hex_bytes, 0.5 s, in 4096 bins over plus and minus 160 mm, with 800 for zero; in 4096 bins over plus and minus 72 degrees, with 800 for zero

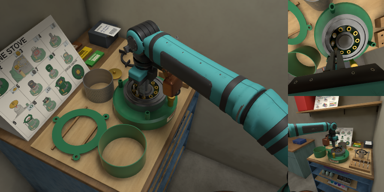R 0 669 615, 0 100 0, 59 0 81, 6. Camera 827, 0 75 66, 100 0 0

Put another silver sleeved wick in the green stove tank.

8018038D6800800800FED
